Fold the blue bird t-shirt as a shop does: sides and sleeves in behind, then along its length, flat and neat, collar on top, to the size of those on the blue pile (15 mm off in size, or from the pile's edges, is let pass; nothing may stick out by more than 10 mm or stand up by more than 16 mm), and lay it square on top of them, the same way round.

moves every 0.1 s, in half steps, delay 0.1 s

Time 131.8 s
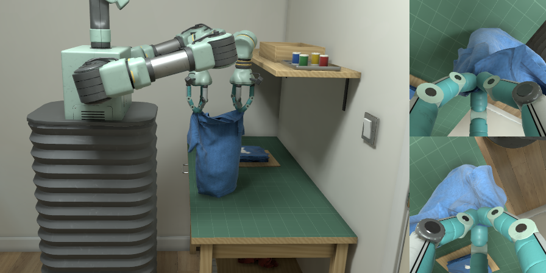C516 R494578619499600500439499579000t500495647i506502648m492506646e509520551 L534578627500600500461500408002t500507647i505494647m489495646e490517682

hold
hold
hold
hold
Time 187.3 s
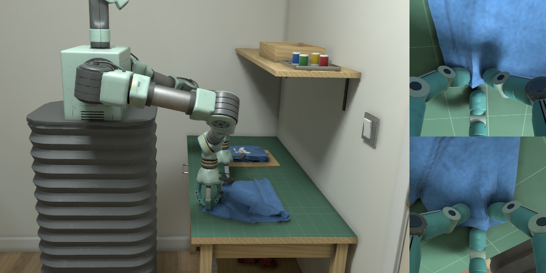C516 R506663595501600500412500452018t500484646i516509646m486508647e513561539 L519663650500600499551499414014t500513646i514492646m486492647e475574698

R499502496i497498500 Lt500496500i497502501m504503500
Rt500504500i497498500m505497499 L498502498t500496500i497502501m504503500
R501502496t500504500i496498500m505497499 L498502498t500496501i497502501m505503500
Rt500504500 L498504498t500496500i496503500m505503499
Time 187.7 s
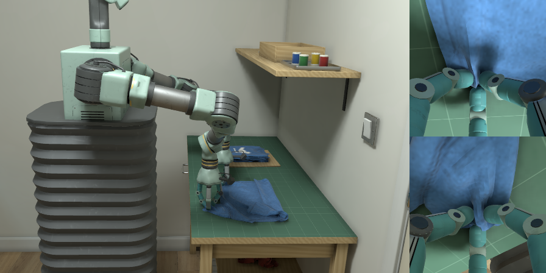C516 R506663594500600500412500452009t500488646i512507646m490506647e513561539 L519663650501600499551499414006t500509646i511493647m490494647e475574698

R499504496t500504500i497498500m504497500 L499504496t500495500i496503500m506503499
R499504496t500505500i496497500m505497500 L499504496t500499499i499501499m506503499
Rt500500499 Li500501499m506503499
R499504496i495497500m503498499 L498504498m507504499
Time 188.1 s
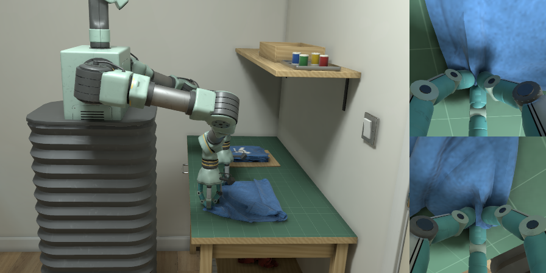C516 R507662594501600500412500452005t500490647i510506647m492505648e513561539 L519662650500600500551499414003t500508647i510493647m493496648e476574697

R499504496t500507497i493496496m509495495 Lt500498499i498502499m504502498
Rt500517491i482490487m521488485 Lt500489494i486508492m514508490
Rt500526485i472484477m531483474 Lt500480488i475514483m524513480
R498502498t500527483i470482474m533481470 Lt500475483i469518474m531517471
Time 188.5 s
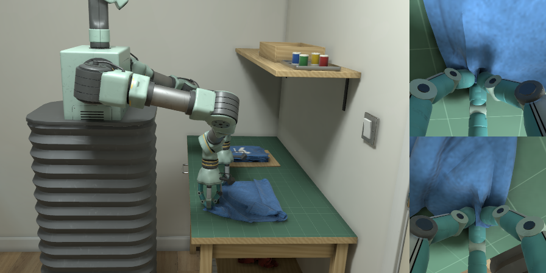C516 R507662594500600500412500452003t500491647i509506647m493504648e513561539 L519663650500600500551499414000t500507646i510494646m495497647e476574697

L496500497i470518475
Lm530518472
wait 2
R496496497 L496496499
R496492497 L496492499500502500500
R494484499500502500500 L496484501
